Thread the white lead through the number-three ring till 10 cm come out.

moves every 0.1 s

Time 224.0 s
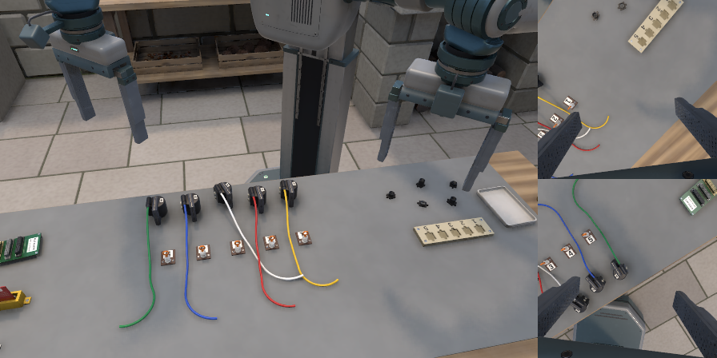C543 R434605398500600500414500552128e411556479 L571606370500600500586500448128e642551416

R500499502 L500499502500500500460
L496501501500502500460
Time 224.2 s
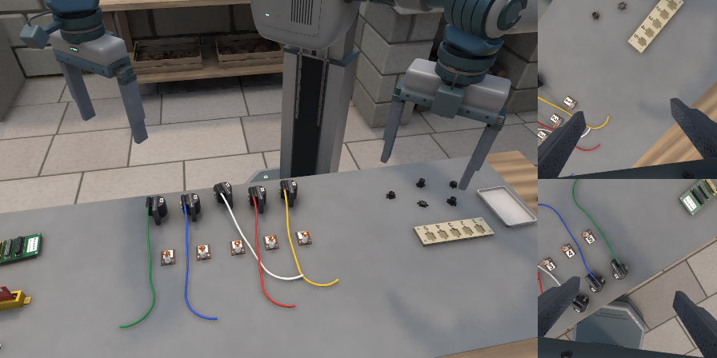C543 R434605398500600500414500552128e411556479 L571606370500600500585500448101e642551416

L491505500500506500460
L480512498500513500460
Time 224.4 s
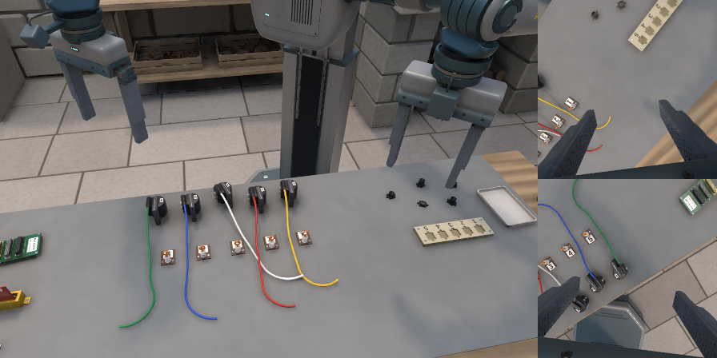C543 R435605398500600500414500552128e411556479 L569608370500600500583500445070e641551415

L468521495500520500460
L457531493500527500465
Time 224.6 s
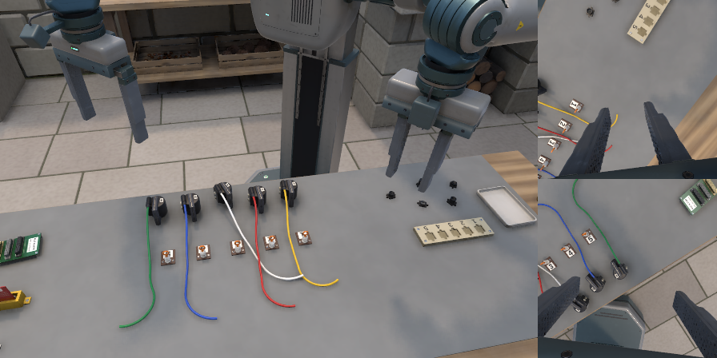C543 R435605398500600500414500552128e411556479 L563612369500600501575500434032e637551413

L449538492499532500500
R499499502 L445542492499535500500
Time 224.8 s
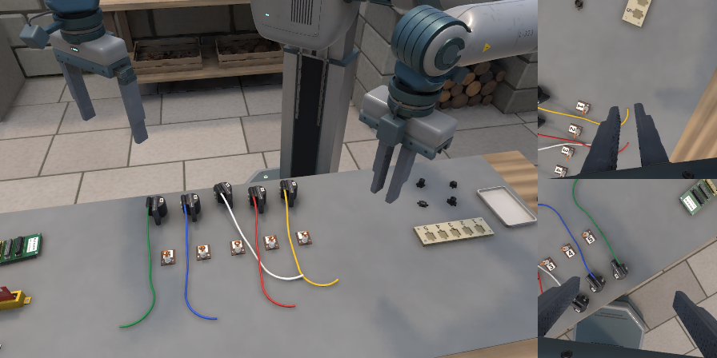C543 R434605398500600500414500552128e411556479 L554619367500600500560500420020e631552409

L445544491499536500500e450511474
L445545492499536501500e449513476
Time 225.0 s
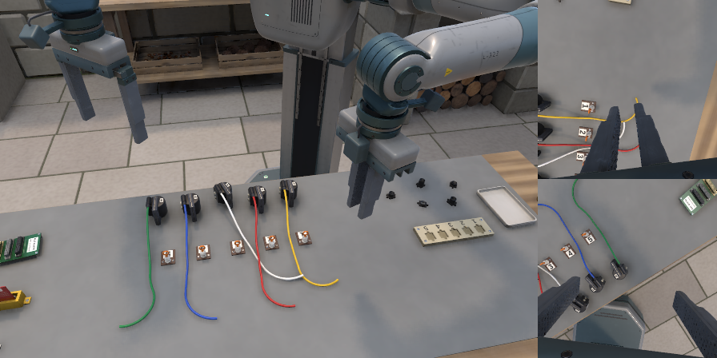C543 R434605398500600500414500552128e411556479 L544627365501600501542500409020e622554404

R500499502 L446546491499535501500e447516478
L446547491499535501500e445520480
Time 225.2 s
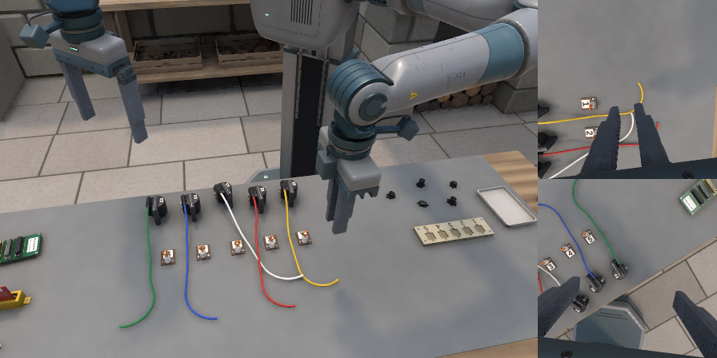C543 R434605398500600500414500552128e411556479 L535635364501600501521500402020e613557400

L447548491499534501500e445522483
L450547492499532501500
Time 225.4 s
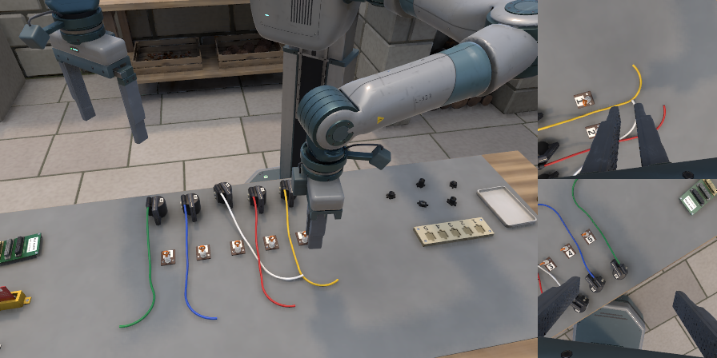C543 R434605398500600500414500552128e411556479 L525644362501600501500501400020e604560397

L455543493499530501500
L464534495499524501500
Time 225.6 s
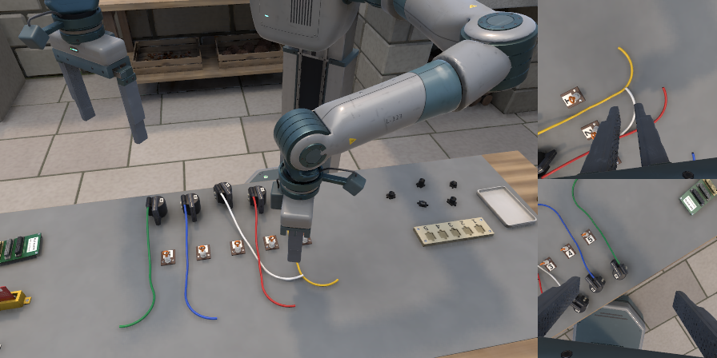C543 R434605398500600500414500552128e411556479 L517652361501600501482501402020e595564395

L474524497499517501500
L485513498499509501500
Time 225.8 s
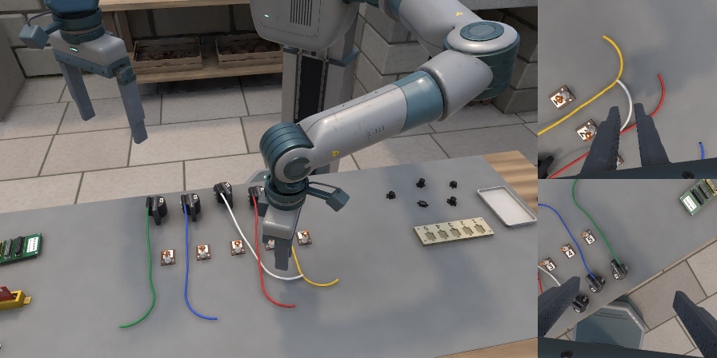C543 R434605398500600500414500552128e411556479 L513656360500600501473501404020e589568395

L493505499499504500500
hold
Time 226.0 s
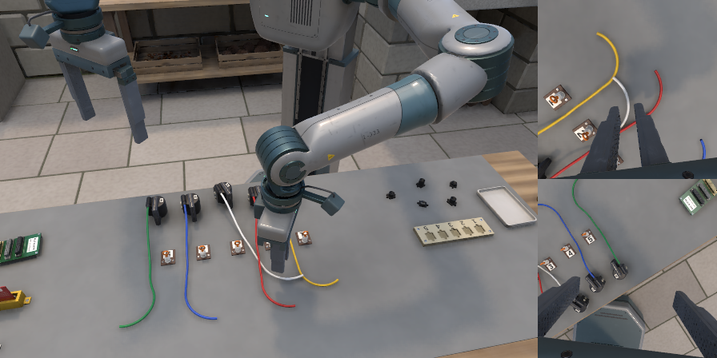C543 R434605398500600500414500552128e411556479 L512657360500600500471500404020e588569394

hold
L500499502
L500499502
L500500502
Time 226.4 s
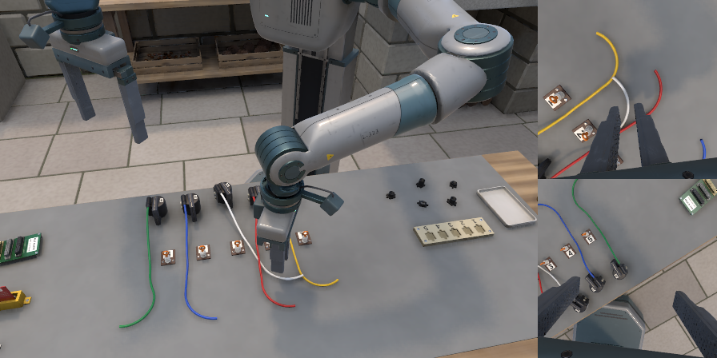C543 R434605398500600500414500552128e411556479 L512657360500600500471500404020e587569394

L500505501500501500500
L500513501500502500500
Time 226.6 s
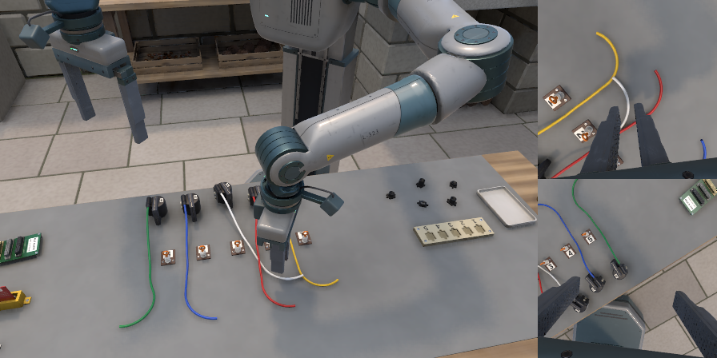C543 R434605398500600500414500552128e411556479 L512658360500600500471500404020e587569394

L500523501500503501500
L499528501499503501500
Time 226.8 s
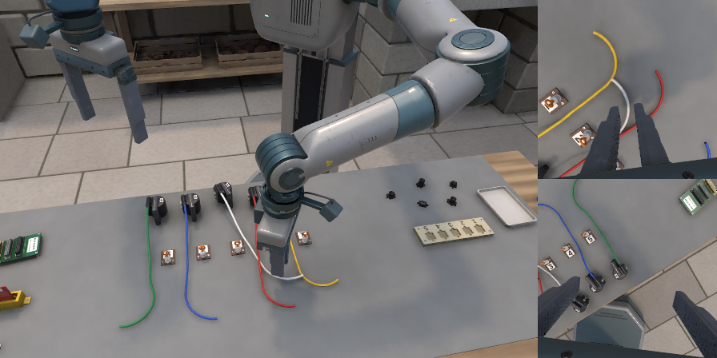C543 R434605398500600500414500552128e411556479 L512662360500600500469500405020e587571394

L500525501
L499517501499502500500
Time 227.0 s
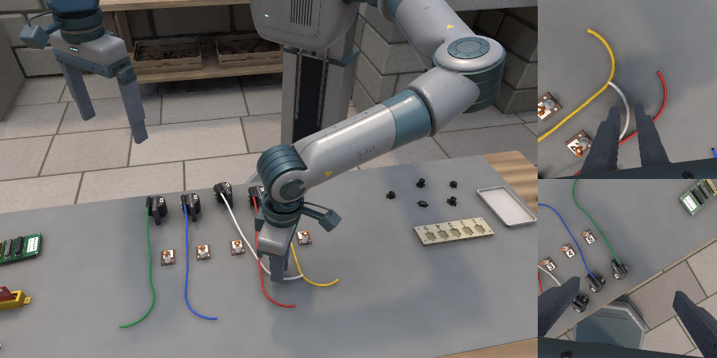C543 R434605398500600500414500552128e411556479 L512667359500600500468500405020e587574395

L500510502e493505500
L500507502
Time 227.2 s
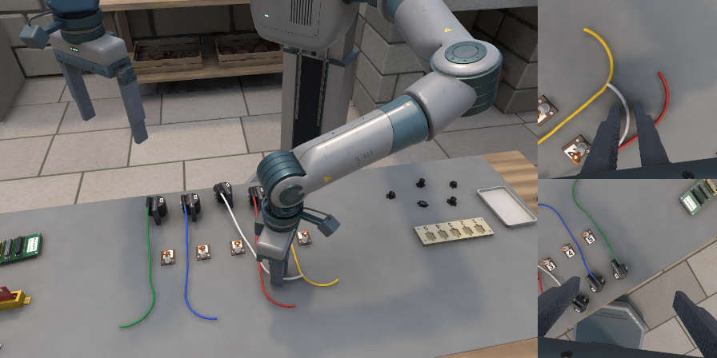C543 R434605398500600500414500552128e411556479 L512669360500600500467500406020e586575395

hold
L500502501500500500480
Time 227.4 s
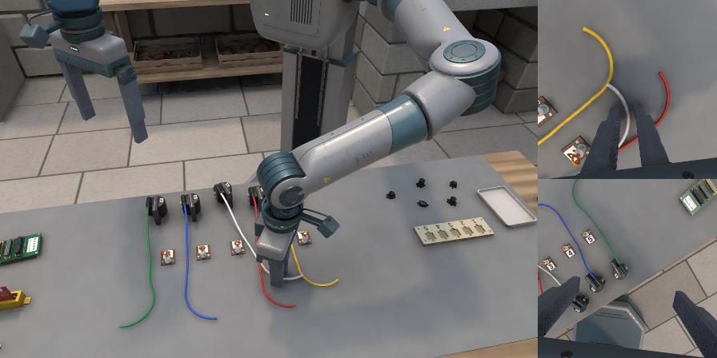C543 R434605399500600500414500552128e411556479 L512670360500600499467499406020e586575395

hold
L500500501500500500504
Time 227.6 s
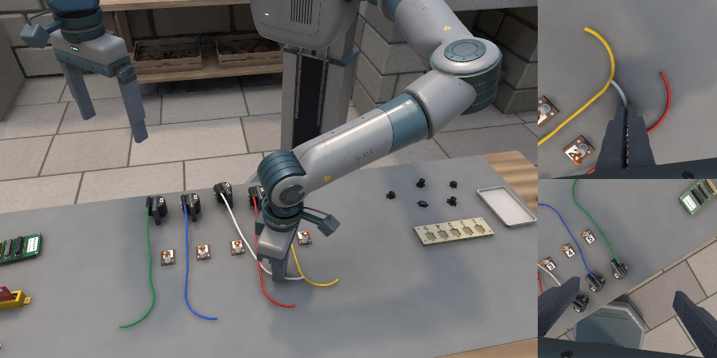C543 R434605399500600500414500552128e411556479 L512670360500600499467499406003e586575395

hold
hold
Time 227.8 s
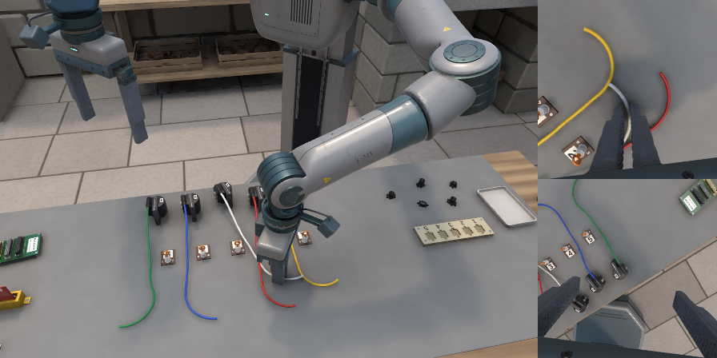C543 R434605398500600500414500552128e411556479 L512670360500600500467500406009e586575395

hold
hold
L499499502500500500491
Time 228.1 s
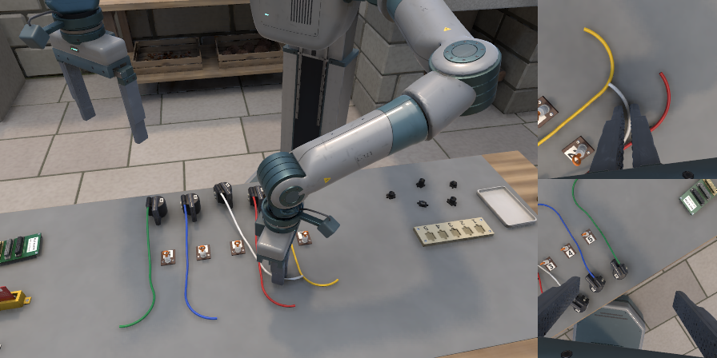C543 R434605398500600500414500552128e411556479 L512670360500600500467500406009e586575395

hold
L499499501
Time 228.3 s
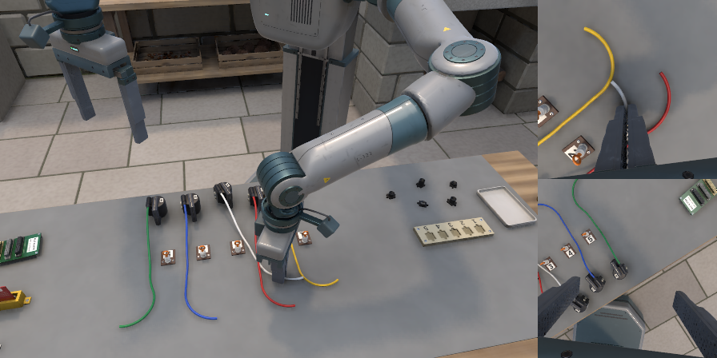C543 R434605398500600500414500552128e411556479 L512670360500600500466500406003e586575395

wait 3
L499493501500501500500
L497485503500503500500
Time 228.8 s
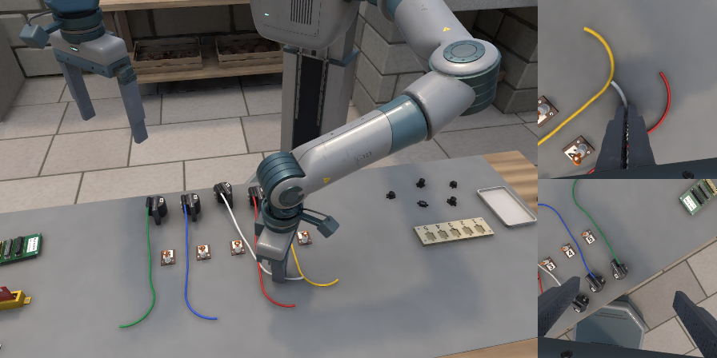C543 R434605398500600500414500552128e411556479 L512670360500600500466500406003e586575395

L492472508500511500500
L486464514500519500500
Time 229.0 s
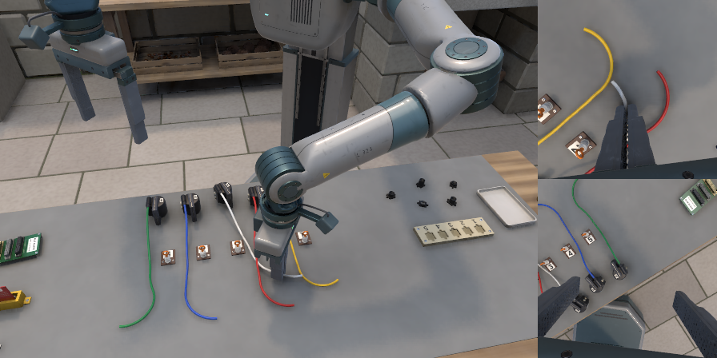C543 R434605398500600500414500552128e411556479 L511666360500600500462500407003e586573395

L480461521500526500500
L476463525500529500500e485481498
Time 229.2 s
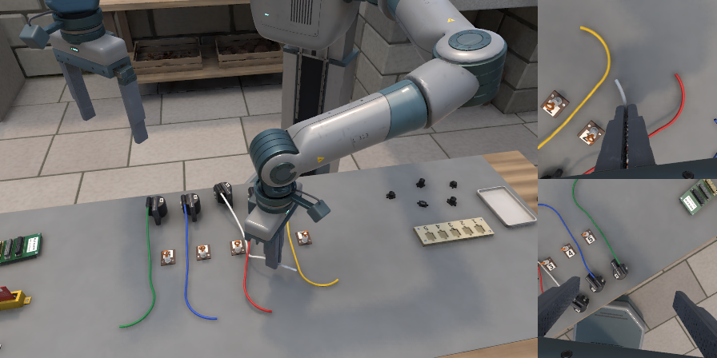C543 R435605398500600500414500552128e411556479 L508659363500600500449499414003e585570394

L477472527500533500500
L478481527500535500500
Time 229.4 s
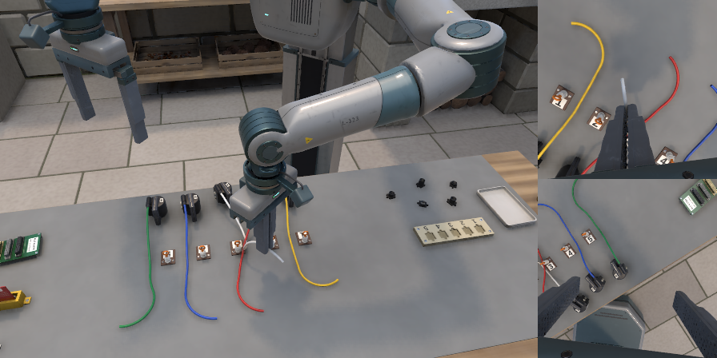C543 R434605398500600500414500552128e411556479 L504653368500600499433499426003e583566394

L480490530501537500500
L479493532501538500500
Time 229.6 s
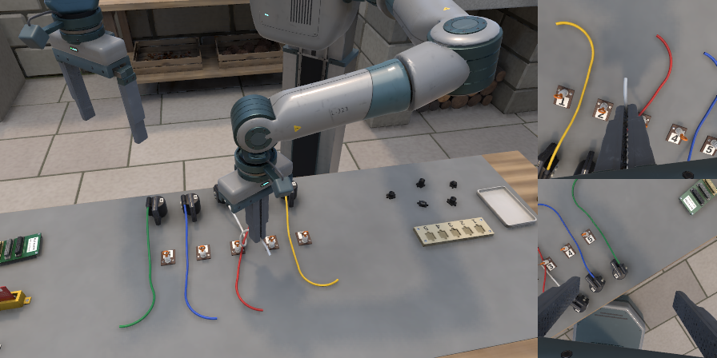C543 R434605398500600500414500552128e411556479 L500651373500600500418500442003e581565394

L479497534500539500500e481500499
Re502499499 L479500533500539500500e480500500
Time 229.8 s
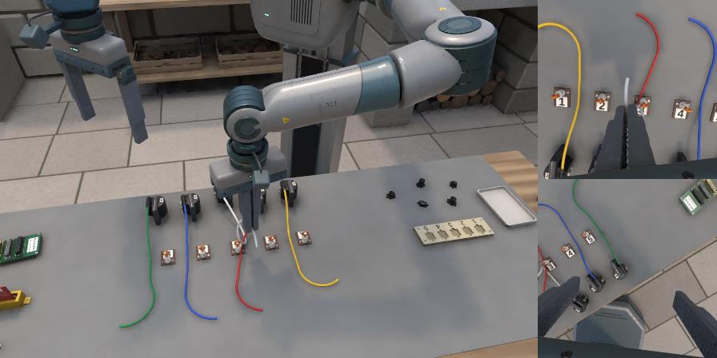C543 R435605398500600500414500552128e411556479 L497651378500600500407500463003e579565394

L482504530500536500500e482502500
L486508525500532500500e484506500
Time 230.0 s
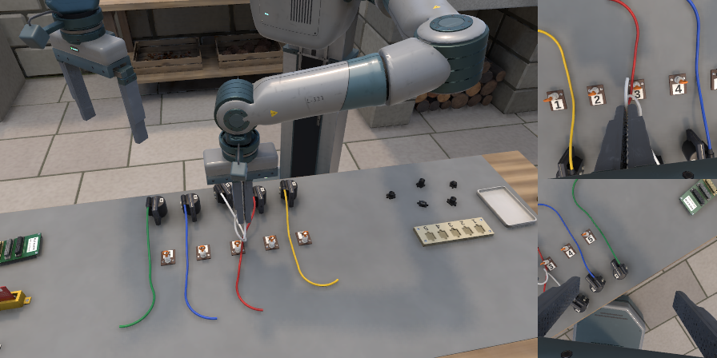C543 R434605398500600500414500552128e411555479 L493651384500600500401500486003e576565394

L489512520500525500500
L492516517500519500500
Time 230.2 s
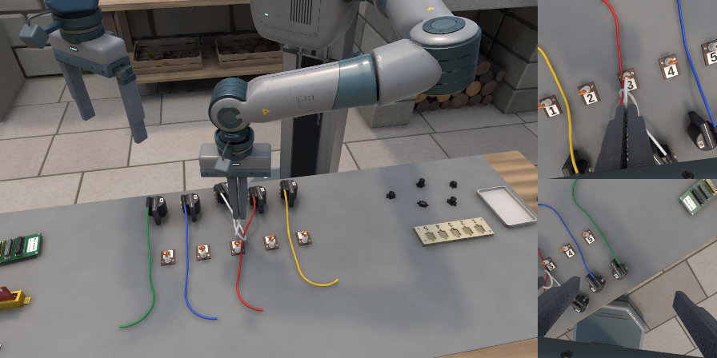C543 R434605398500600500414500552128e411555479 L491653387500600500400500503003e574566394

L495520514500513500500
L496522511500510500500
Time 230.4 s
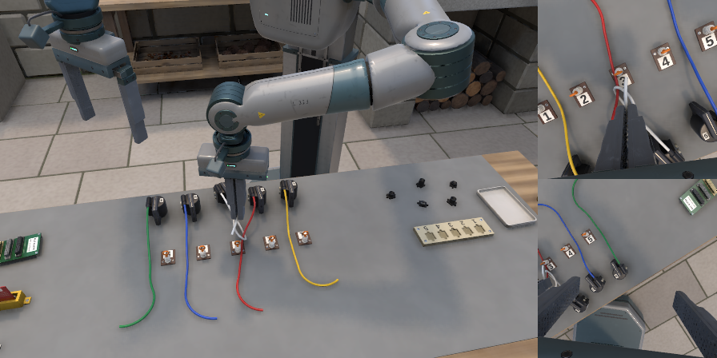C543 R434605398500600500414500552128e411555479 L490657390500600500401500512003e573568394

L498522508500508500500
L499518505500506500500
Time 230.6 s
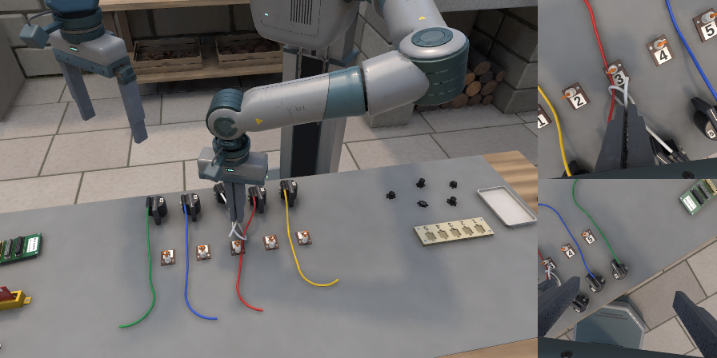C543 R434605398500600500414500552128e411555479 L489661391500600500402500518003e571571394

L501511503500504500500
hold
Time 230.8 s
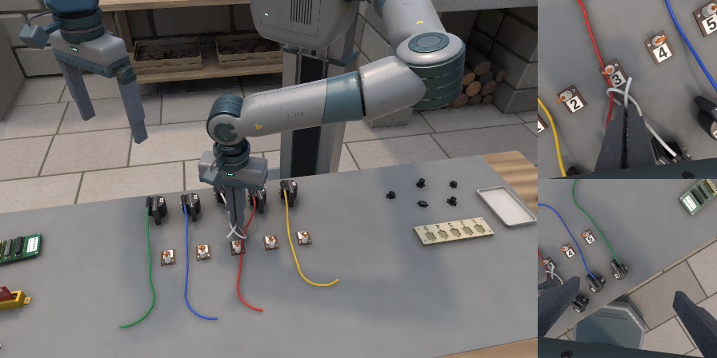C543 R434605398500600500414500552128e411555479 L490664392500600500402500521003e571572394

hold
L500499502
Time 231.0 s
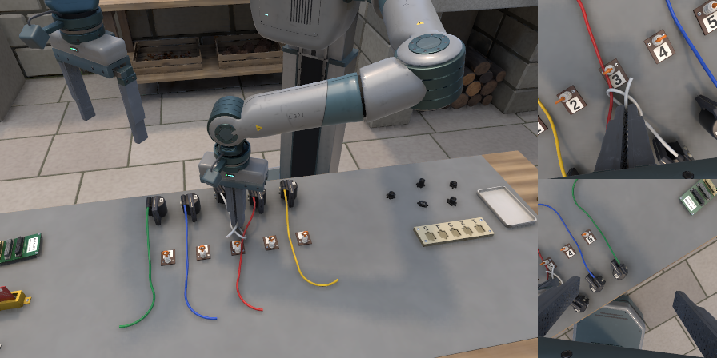C543 R434605398500600500414500552128e411555479 L490664392500600500402500521003e571572394

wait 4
L500498502
hold
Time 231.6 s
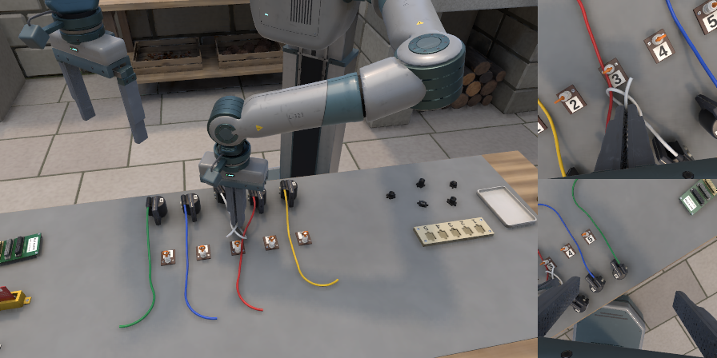C543 R434605398500600500414500552128e411555479 L490664392500600500402500521003e571572394

hold
hold
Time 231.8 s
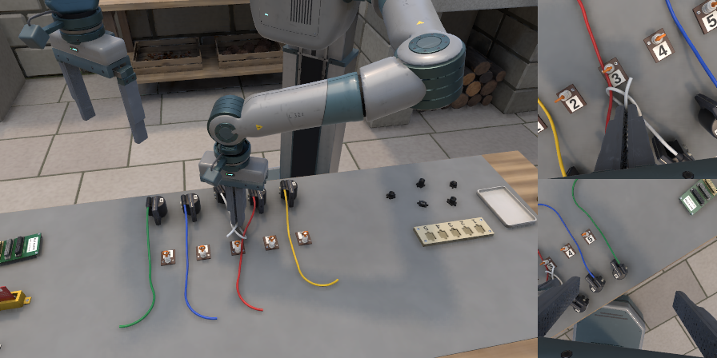C543 R434605398500600500414500552128e411555479 L490664392500600500402500521003e571572394

L499499501500497500500
L498499501500493500500
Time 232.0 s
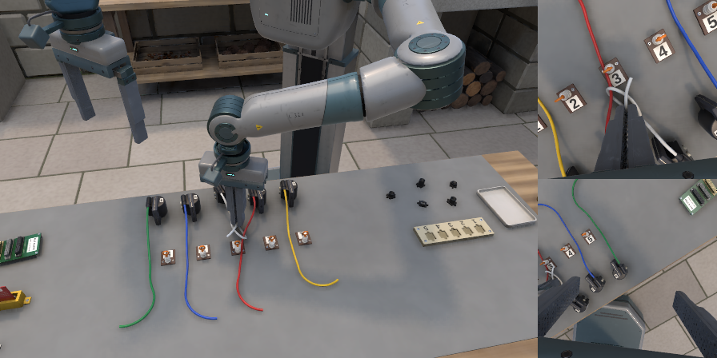C543 R434605398500600500414500552128e411555479 L490664392500600500402500519003e571572394

L497499500500487500500
L497498499500481500500
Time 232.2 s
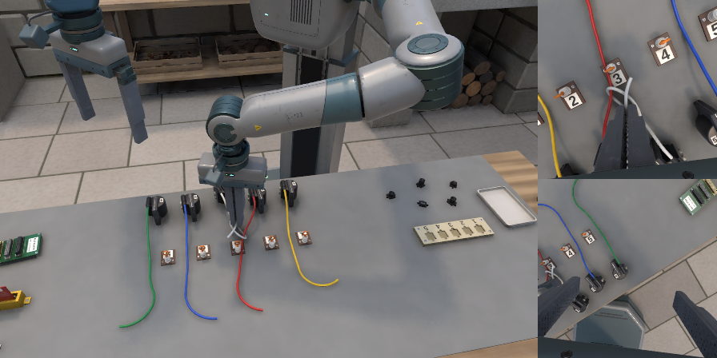C543 R434605398500600500414500552128e411555479 L489664392500600500401500511003e571572394

L496498499500475500500e494501501
Re503503498 L495497499500471500500e493499501
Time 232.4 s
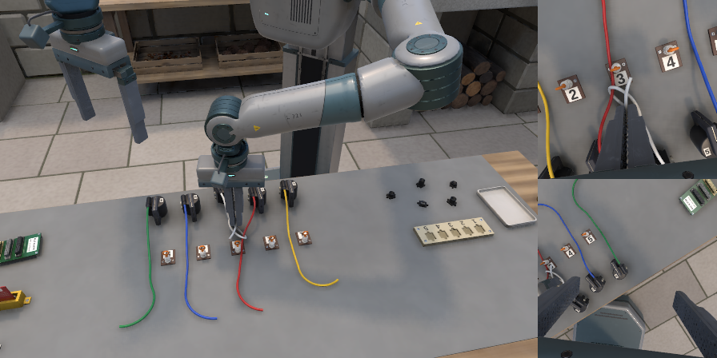C543 R434605398500600500414500552128e411555479 L488663391500600501400500495003e570573395

L494497498499469500500e492500501
L494498498499469500500e493502500
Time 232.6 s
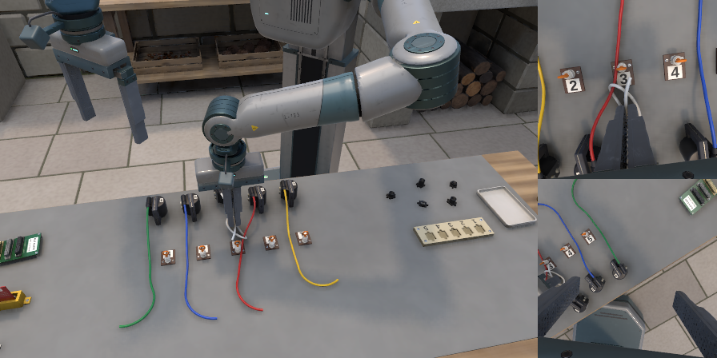C543 R434605399500600500414500552128e411556479 L487663391500600500403500476003e569572395

L495497498500472500500e493501501
L496498499500475500500
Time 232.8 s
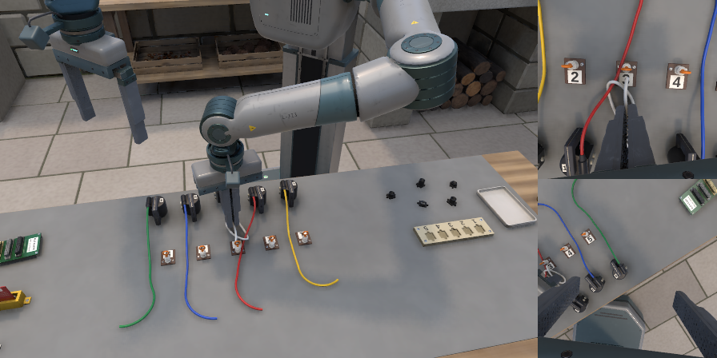C543 R434605398500600500414500552128e411556479 L486663391500600500409500459003e569572395

L497497499500481500500
L498499500500487500500
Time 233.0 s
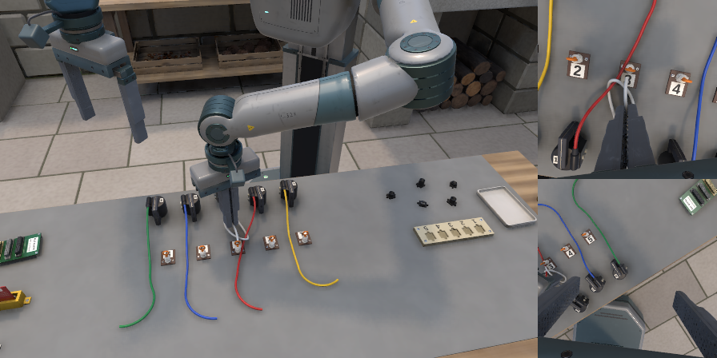C543 R434605398500600500414500552128e411555479 L486663390500600500414500449003e568572395

L499499501500493500500
hold
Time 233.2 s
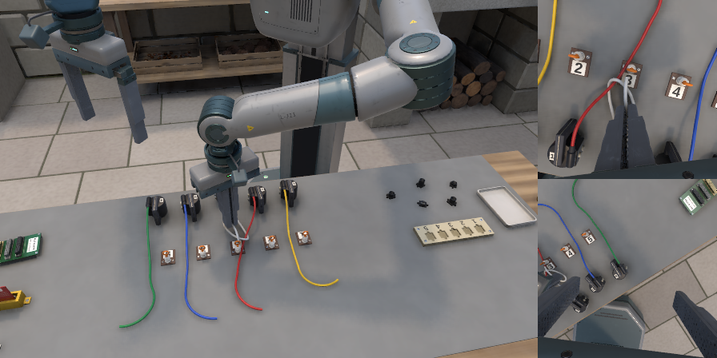C543 R434605398500600500414500552128e411555479 L486663390500600500416500446003e568572395

R500499502
hold
hold
